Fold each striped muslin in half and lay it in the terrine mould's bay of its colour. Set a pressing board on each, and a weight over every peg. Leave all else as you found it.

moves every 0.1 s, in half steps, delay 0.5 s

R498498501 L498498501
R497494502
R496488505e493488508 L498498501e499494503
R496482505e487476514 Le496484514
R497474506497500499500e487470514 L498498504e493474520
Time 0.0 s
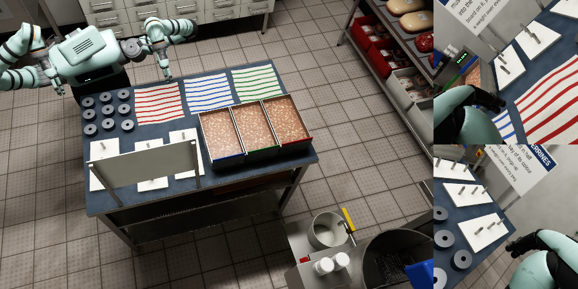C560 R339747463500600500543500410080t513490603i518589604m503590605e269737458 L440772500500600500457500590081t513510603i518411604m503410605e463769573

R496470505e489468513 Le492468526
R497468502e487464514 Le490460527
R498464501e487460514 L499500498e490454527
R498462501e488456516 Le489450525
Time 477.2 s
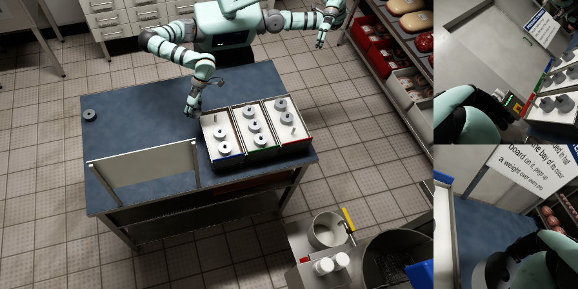C560 R478768445500600501442500418048t512509605i517569605m503569605e429730508 L608740512487590458528544585024t512479605i518443605m504443605e648767588

R530498504
R524496505498498501500
R515494505
R506494503499498498500t504531492
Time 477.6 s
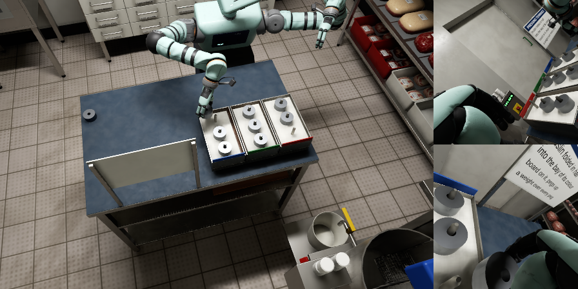C560 R489768445500600501446501416047t511509605i517569605m503570605e438729505 L608740512487590458528544585024t512479605i518443605m504443605e648767588

hold
hold
R498494504
hold
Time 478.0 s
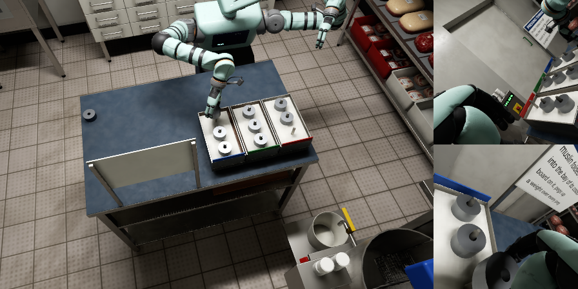C560 R497769446500600500449500414047t510509605i517569605m503570605e443729503 L608740512487590458528544585024t512479605i518443605m504443605e648767588

hold
R496494505
hold
hold
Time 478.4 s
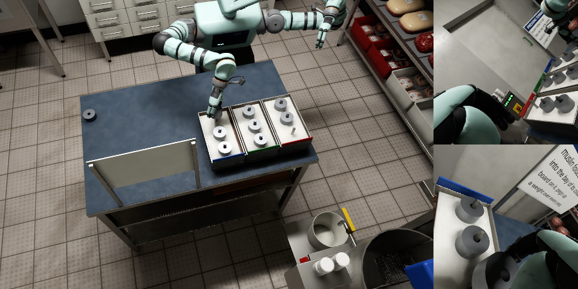C560 R498769446500600500450500414048t511509604i517569605m503570605e444729503 L608740512487590458528544585024t512479605i518443605m504443605e648767588

hold
R498494504501500502500
R497496502
R498500501
R498502501
R497504502
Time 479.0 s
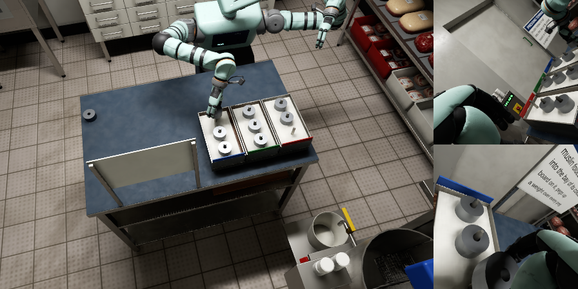C560 R498769446500600500450500414047t511509604i517569605m503570605e443729503 L608740512487590458528544585024t512479605i518443605m504443605e648767588

R497504502
R497504502
R498504504
R498504504
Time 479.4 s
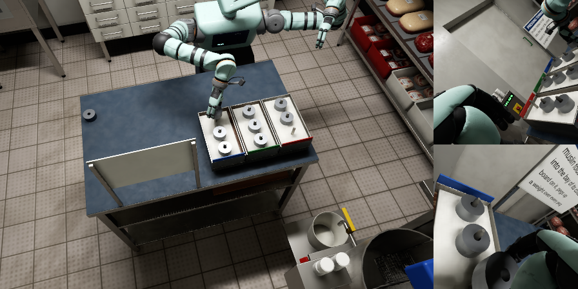C560 R498770446500600501450500414047t511509604i517569605m503570605e444729503 L608740512487590458528544585024t512479605i518443605m504443605e648767588

R498504504
R498506504
R498506504
R498504501
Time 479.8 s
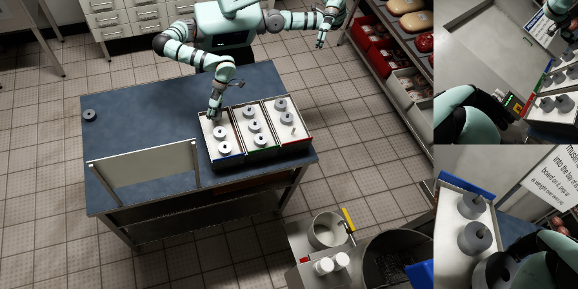C560 R498773446500600501450500414047t511509604i517569605m503570605e443730503 L608740512487590458528544585024t512479605i518443605m504443605e648767588

R498504501
R498504504t504531493m501489498
R498504504
R498504504
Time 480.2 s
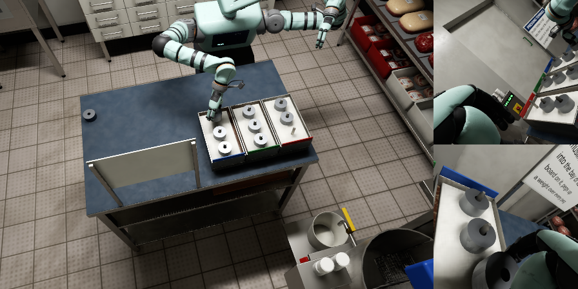C560 R498775446500600501450500414047t511509604i517569605m503570605e443731502 L608740512487590458528544585024t512479605i518443605m504443605e648767588

R498506504
R498504501
R498504501
R498504504
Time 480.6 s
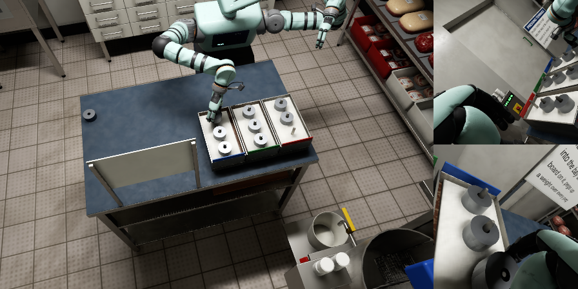C560 R498778446500600501450500414048t512509605i517569605m503570605e443732501 L608740512487590458528544585024t512479605i518443605m504443605e648767588

R498504504
R498504504
R498506504
R498504501
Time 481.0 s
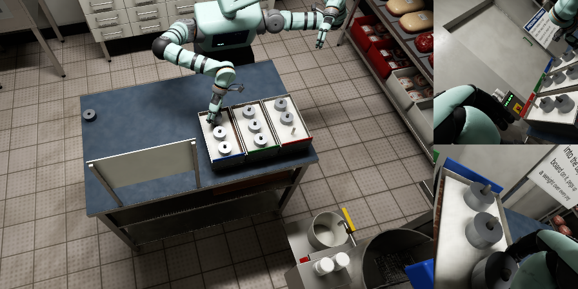C560 R498780446500600501450500414048t513509605i517569605m503569605e443733501 L608740512487590458528544585024t512479605i518443605m504443605e648767588

R498500501
R498498504
hold
hold
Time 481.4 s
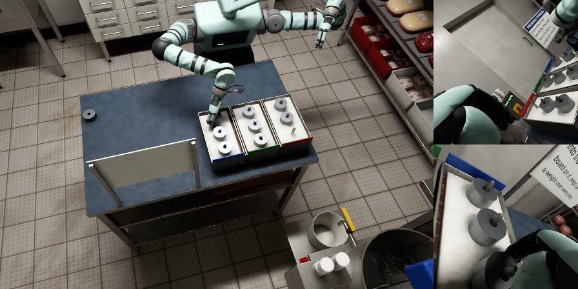C560 R498783446500600501450500414048t513509605i517569605m503569605e442734501 L608740512487590458528544585024t512479605i518443605m504443605e648767588

hold
R498498501
R498502501t502524496i500484498m500492499
Rt500508500i500495500m500497500
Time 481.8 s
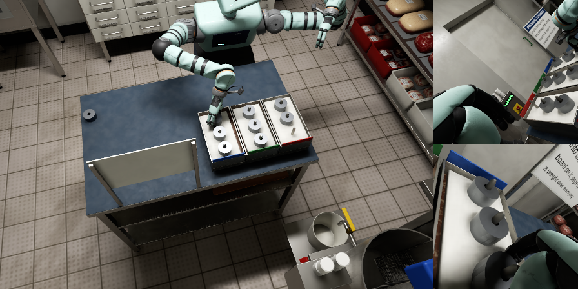C560 R498783446500600500450500414048t513509605i517569605m503569605e442734500 L608740512487590458528544585024t512479605i518443605m504443605e648767588

R497502502501500502500t500499500i500501500m500501500
Rt500499500i500501500
R498500501500500500500t500499500i500502500m500502500
Rt500499500i500502500m500503500
Rt500495499i500505500m500506500
Rt501494500i500505500
Rt500497500i500502500m500502500
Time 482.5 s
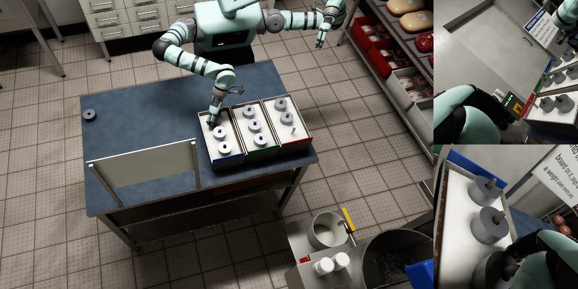C560 R498784446499600501450500414051t512507605i518571605m503570606e443734500 L608740512487590458528544585024t512479605i518443605m504443605e648767588

hold
Rt500502500
hold
hold
hold
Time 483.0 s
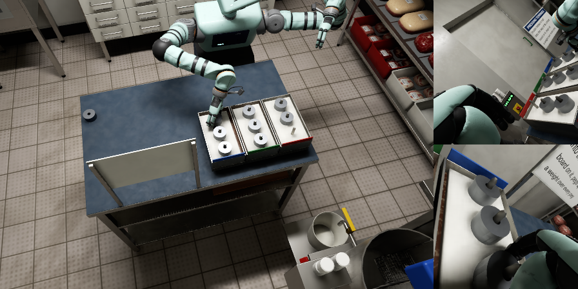C560 R498784446499600501450500414061t513502604i518576605m503576606e443734500 L608740512487590458528544585024t512479605i518443605m504443605e648767588

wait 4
R496492500
R496488500
R498480501
R499470503i500501500
R499462503
R497458502t500499500m500501500
R492458502
R483460503i500501500m500502500
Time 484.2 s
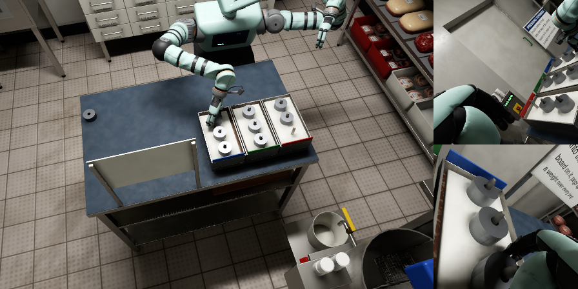C560 R498783446499600501450500414060t513502604i518576605m503576606e442734500 L608740512487590458528544585024t512479605i518443605m504443605e648767588

R466468501
R447476500499498498500t500498500i500502500
R429484501
R416492502m500501500
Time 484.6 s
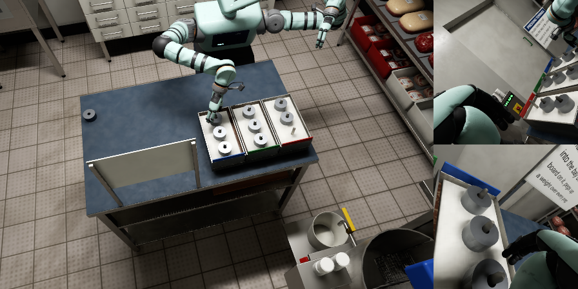C560 R498775446499600500450500414061t513502604i518576605m503576606e443730502 L608740512487590458528544585024t512479605i518443605m504443605e648767588

R411498505500498500500
R411502510
R411506514500498500500
R410508515i500501500
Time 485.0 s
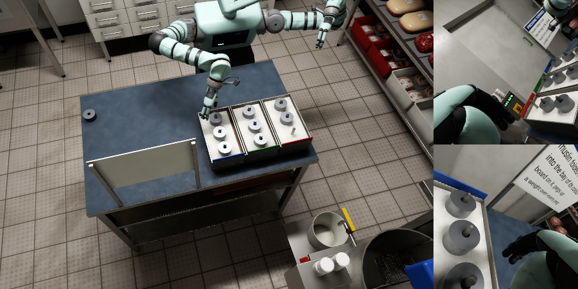C560 R489769445500600500450500413064t513501604i518578606m503578606e434730506 L608740512487590458528544585024t512479605i518443605m504443605e648767588

R411508517
R412510516500498500500
R412510516
R413510518t500499500m500501500
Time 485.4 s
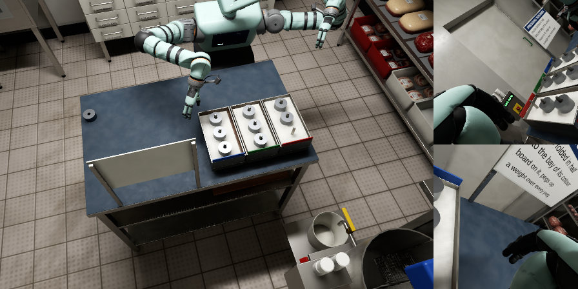C560 R470769447500600500452500412065t513500604i518578606m503578606e417734513 L608740512487590458528544585024t512479605i518443605m504443605e648767588

R413508518
R412508516500498500500
R412510516
R412510516
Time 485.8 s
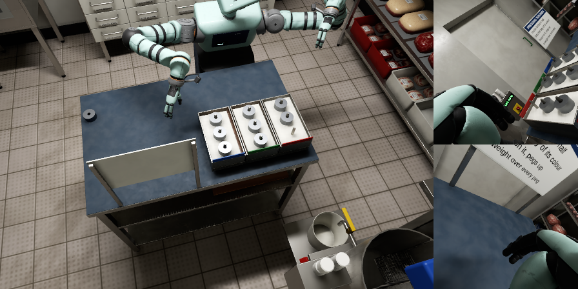C560 R452772450500600500453500412066t513500604i518579606m503578606e407738520 L608739512487590458528544585024t512479605i518443605m504443605e648767588

R411510514501498502500
R413510513
R415512512
R414512510i500501500m500501500
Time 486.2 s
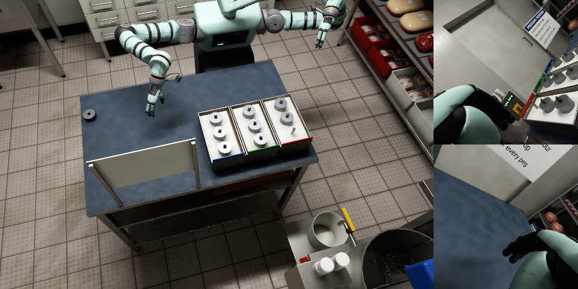C560 R433774453501600500454500411067t512499604i518579606m503579606e396743532 L608739512487590458528544585024t512479605i518443605m504443605e648767588

R411512510500498500500
R414512510
R414514510e491514521
R412514511498500501500t500499500
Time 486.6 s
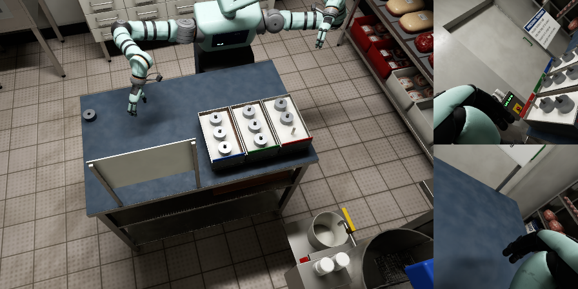C560 R411778456500600500455500411067t512499604i518579606m503579606e389747545 L608739512487590458529544585024t512479605i518443605m504443605e648767588

R414512510
R414512510
R414514510501498502500
R418514510
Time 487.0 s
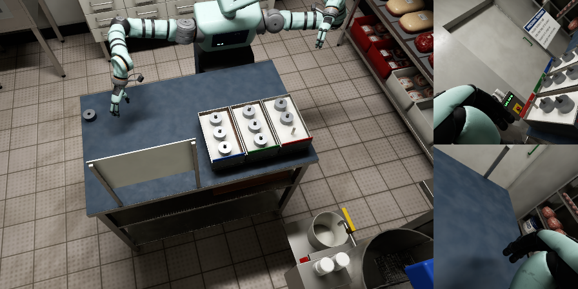C560 R391782458501600501456501410068t512499604i518580606m503580606e386749552 L608739512487590458529544585024t512479605i518443605m504443605e648767588

R425516511498500501500
R435522512
R450526510
R466530508t500501500
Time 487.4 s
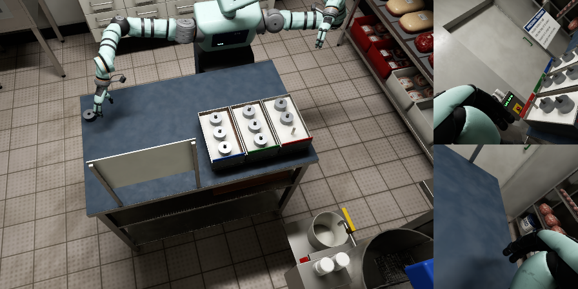C560 R374785460501600500456500410069t512498604i518580606m503580606e386750555 L608739512487590458529544585024t512479605i518443605m504443605e648767588

R479532508
R487530505
R495524503i500499500m501499500
R499520503t500501500i500501500m501500500
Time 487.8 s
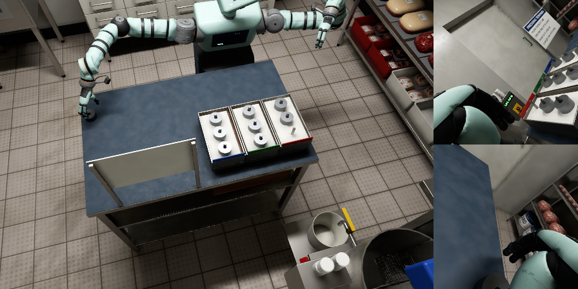C560 R355790462501600500457500410069t512498604i518580606m503580606e386751554 L608739512487590458529544585024t512479605i518443605m504443605e648767588

R502512503i500499500m500499500
R503506501
hold
hold
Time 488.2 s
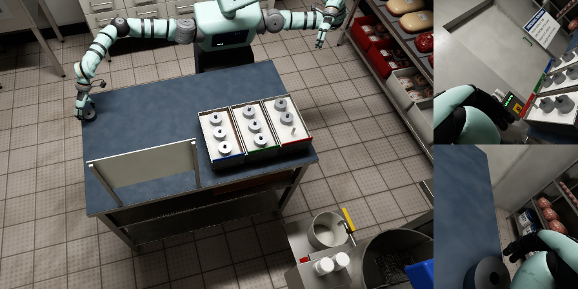C560 R351798463500600500457500410068t512499604i518580606m503580606e386751553 L608739512487590458529544585024t512479605i518443605m504443605e648767588

hold
hold
R502496503
hold
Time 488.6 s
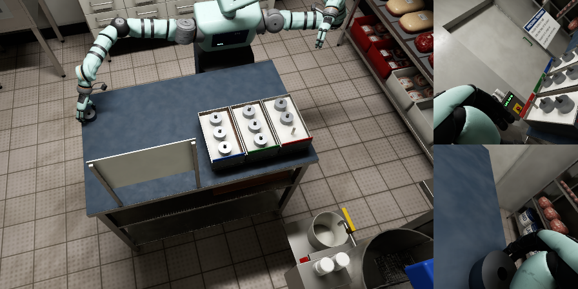C560 R351801463500600500457500410067t513500604i518579606m503579606e386751553 L608739512487590458529544585024t512479605i518443605m504443605e648767588

R504494502
hold
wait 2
Rt500506500i500495500m500495500
Rt500512500i500490500m500489500
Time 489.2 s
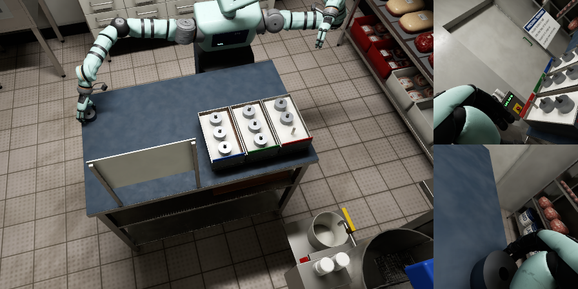C560 R351801463500600500457500410066t513500604i518579606m503579606e386751553 L608739512487590458529544585024t512479605i518443605m504443605e648767588

Rt500512500i500489500m500488500
Rt500511500i500489500m500488500
Rt500505500i500498500m500500499
Rt501517498i499491499m500497498
Rt502529495i499484498m500493498
Rt502531493i499481497m501491498
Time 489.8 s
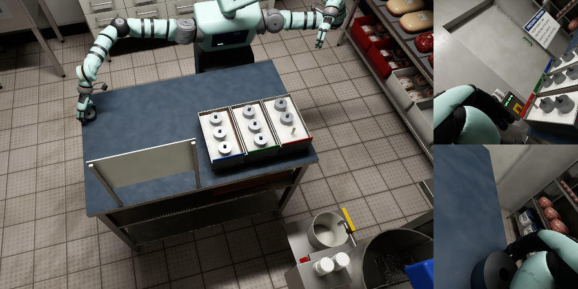C560 R351801463500600500457500410052t513507605i518572606m503572606e386751553 L608739512487590458529544585024t512479605i518443605m504443605e648767588

Rt502532493i499479497m501489498
Ri499479496m501488498
hold
hold
hold
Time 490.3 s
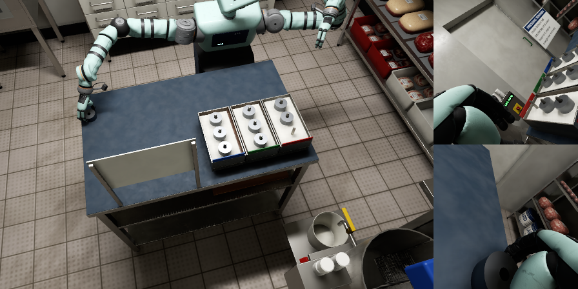C560 R351801463500600500457500410048t513509605i518570606m503570605e386751553 L608739512487590458529544585024t512479605i518443605m504443605e648767588

R502494503
R502490503
R505482501
R510472501498498501500
R518466499498496501500
R528464496500496500500e500504496
R540458489500492500500
R549458485500488500500
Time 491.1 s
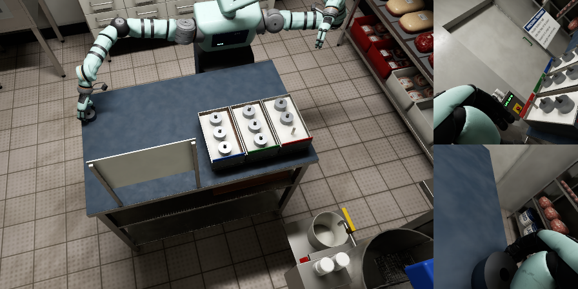C560 R351801463500600500457501410048t512509605i518570605m503569605e386751554 L608739512487590458529544585024t512479605i518443605m504443605e648767588

R562464483500486500500
R571466480500484500500
R577468477500482500500
R580470475500482500500
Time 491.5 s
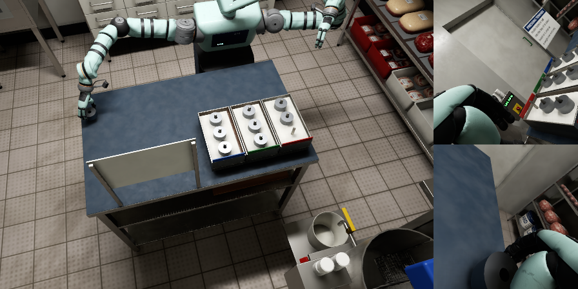C560 R356795461500600500460500409048t512509605i518570605m503569605e385751554 L608739512487590458529544585024t512479605i518443605m504443605e648767588

R581470476499480498500
R581468476499480498500
R579468477500480500500
R578470476500480500500
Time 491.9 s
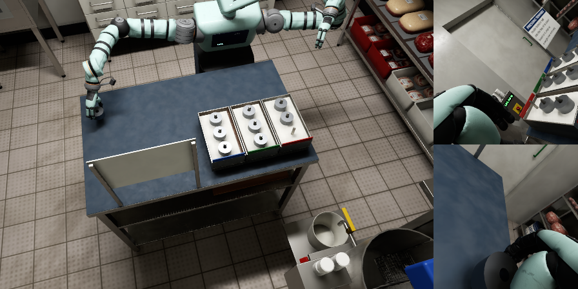C560 R368789457500600500469500405048t512509605i518570605m503569605e386751553 L608739512487590458529544585024t512479605i518443605m504443605e648767588

R580470475497482499500
R579470477500482500500
R578470478500480500500
R578472478499480498500
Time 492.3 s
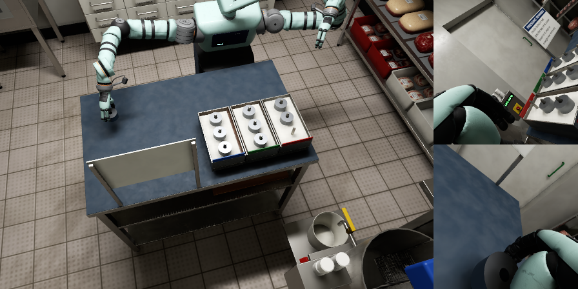C560 R388783451500600500485500401048t513509605i518570605m503569605e388748546 L608739512487590458529544585024t512479605i518443605m504443605e648767588

R579474480499480498500
R577476481500480500500
R576478484500482500500e527482463
R575480487499482498500e528482465
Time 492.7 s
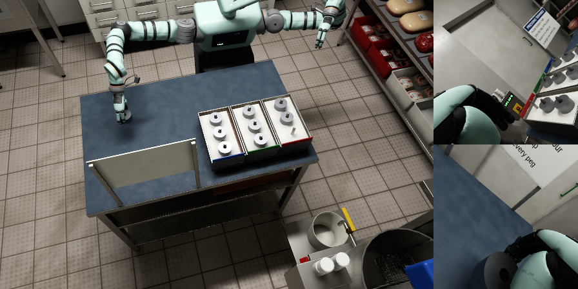C560 R405778445500600500500500400048t512509605i518570605m503569605e391746539 L608739512487590458529544585024t512479605i518443605m504443605e648767588

R575480487497480499500e528486465
R575482487498480501500
R575482487500480500500
R574484488500480500500
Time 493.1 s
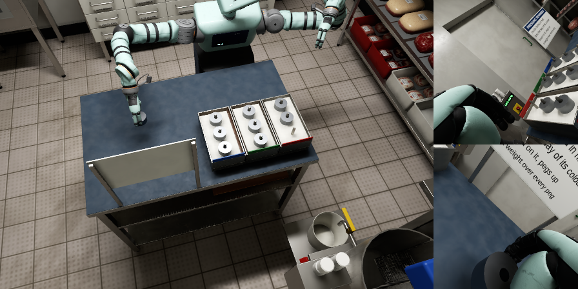C560 R420774440500600500514500401048t513509605i518570605m503569605e395744532 L608739512487590458529544585024t512479605i518443605m504443605e648767588

R573482486500480500500
R575482487499480498500
R575482487499480498500
R574482488500480500500e550490462
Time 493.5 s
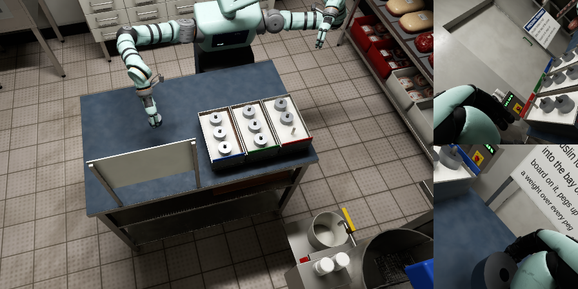C560 R439771436500600500530500405048t512509605i518570605m503569605e403740523 L608739512487590458528544585024t512479605i518443605m504443605e648767588

R567482489498482501500e549490465
R561482490497484499500e545496470
R549486493499488498500e540500473
R538488494500490500500e535500477
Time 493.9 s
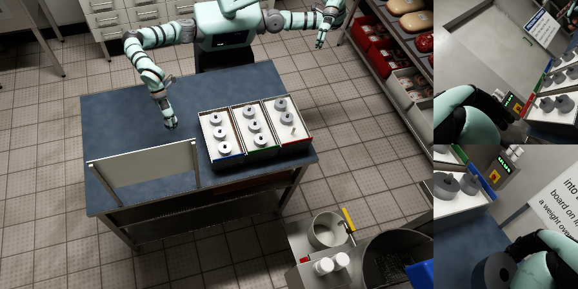C560 R454769432500600500543500410048t513509605i518570605m503569605e409739517 L608740512487590458528544585024t512479605i518443605m504443605e648767588

R526490497500492500500
R514492501499496498500
hold
hold
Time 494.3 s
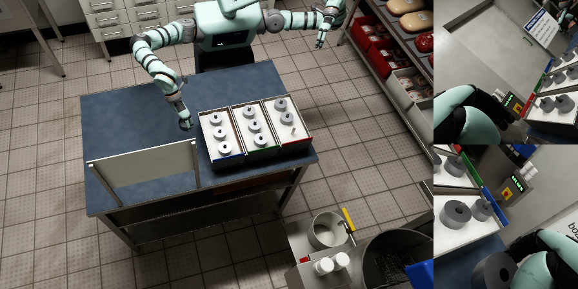C560 R469766429500600500555500417048t513509605i518570605m503569605e418737510 L608740512487590458528544585024t512479605i518443605m504443605e648767588

hold
R499492503
hold
L497498502 B500500501
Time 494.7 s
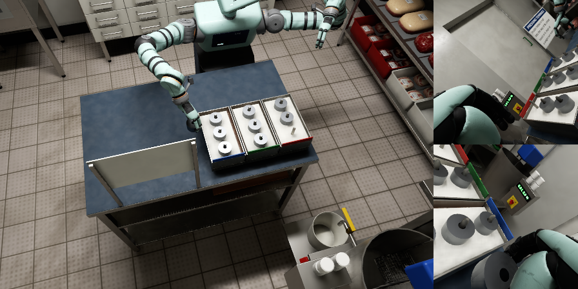C560 R476765427500600500560500420048t513509605i518570605m503569605e423737507 L608740512487590458528544585024t512479605i518443605m504443605e648767588

L492498498500502500500 B500501503
L488496495 B500501505
R500494504 L487496494500504500500 B500502508
L483496491 B500502510
L479498487498504501500 B501503511
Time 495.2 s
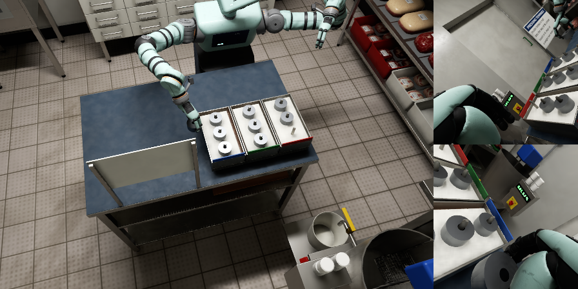C560 R476765427500600500560500420048t512509605i518570605m503569605e423737507 L608740512487590458528544585024t512479605i518443605m504443605e648767588

L473498485498506501500 B501503513
L471498482500508500500 B500503515
L467496480500508500500 B500504517
L466494481498508501500 B501504519
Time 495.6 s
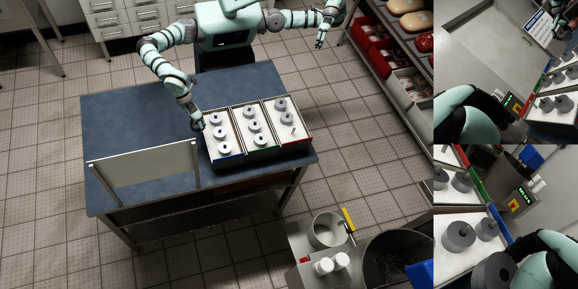C560 R481765427500600500562500422048t513509605i518570605m503569605e426737505 L608740512487590459528543586024t512479605i518443605m504443605e649763591

L466498478498508501500e495478480 B501504520
L464498474498508501500e498490460 B500505520
Rt503532492m500490498 L461496472498508501500 B500505521
L457496474498510501500 B501505522
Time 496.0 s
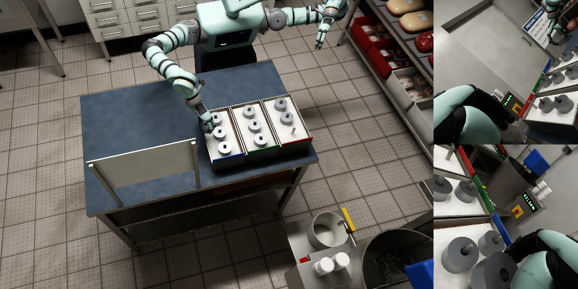C560 R491765426500600500566500424048t512509605i518570605m503569605e433737501 L607740512487590459529543585024t512479605i518443605m504443605e650757598

L455496473500510500500 B501505523
L455498470500508500500 B501505523
L456496472498510501500 B501505523
L456496472498510501500 B500505523
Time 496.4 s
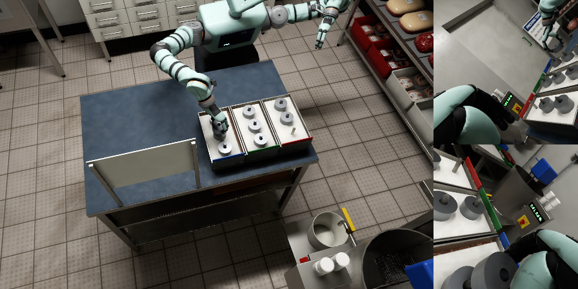C560 R505765425500600500570500429048t513509605i518570605m503569605e442737497 L608740512487590459529543585024t512479605i518443605m504443605e652754600

L458496471500508500500 B500505523
L457496474500508500500 B501505522
L460498475498510501500 B501505521
L462498474498510501500 B501505520
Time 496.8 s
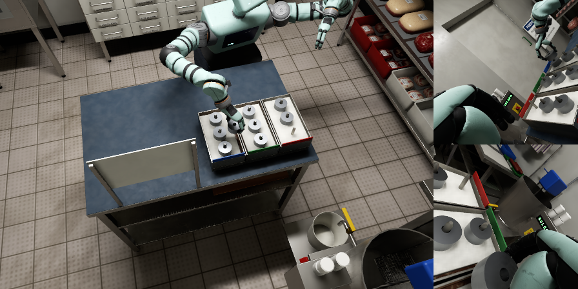C560 R519765426500600500575500433048t513509605i518570605m503569605e450737494 L607740512487590459529543585024t512479605i518443605m504443605e655755596

L465496476498508501500 B500504519
L467496480500506500500 B500504518
L467496482499506498500 B501504517
L470496485497506499500 B501503515
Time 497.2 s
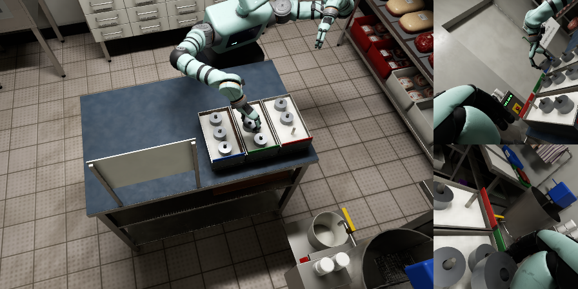C560 R536765427500600500580500439048t513509605i518570605m503569605e464737489 L607740512486590459529543585024t512479605i518443605m504443605e657756594

L477498483498506501500 B500503513
L479496487500504500500 B500503511
L482494492500504500500 B500502509
L485496495 B500501507
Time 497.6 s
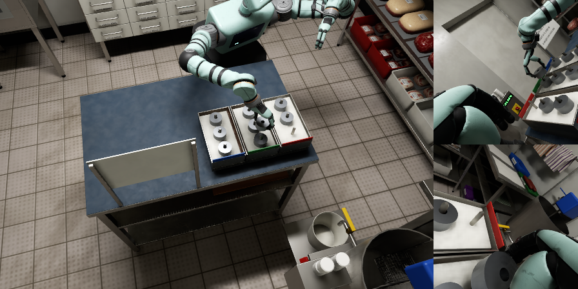C560 R548765430500600500583500444048t513509605i518570605m503569605e472737487 L607740512487590459529543585024t512479605i518443605m504443605e658755594

L489498497 B500501504
Rt501531492m501489498 L495496499 B500501502
hold
hold
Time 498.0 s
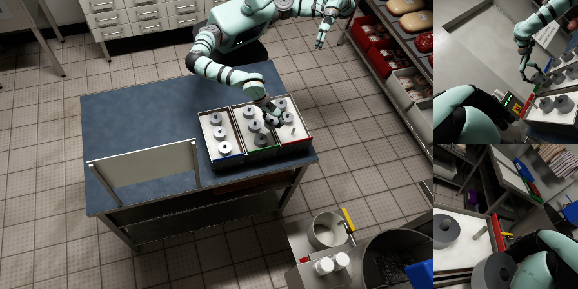C560 R556765431500600500585500447048t513509605i518570605m503569605e478737486 L608740512487590459529543585024t512479605i518443605m504443605e658755594

hold
R505494504
R515496503500498500500
R528496500500494500500
